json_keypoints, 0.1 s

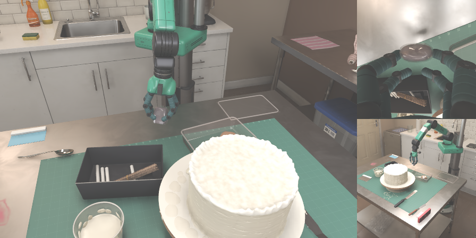R 571 308 110, 10 -6 -99, -38 92 -10, 46, tips 18 -30 146, 18 32 147, -18 17 144, -18 -17 144. Camera 1219 745 638, -72 -40 -57, -49 87 0
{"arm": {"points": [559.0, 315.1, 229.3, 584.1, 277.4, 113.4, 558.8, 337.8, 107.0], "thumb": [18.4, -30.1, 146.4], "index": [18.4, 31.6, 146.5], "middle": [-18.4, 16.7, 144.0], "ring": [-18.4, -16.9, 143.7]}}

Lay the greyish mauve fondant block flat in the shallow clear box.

{"arm": {"points": [534.2, 358.1, 229.7, 571.9, 334.1, 115.4, 556.2, 382.7, 111.5], "thumb": [18.4, -20.9, 144.4], "index": [18.4, 17.2, 143.2], "middle": [-18.4, 16.6, 144.0], "ring": [-18.4, -16.8, 143.7]}}
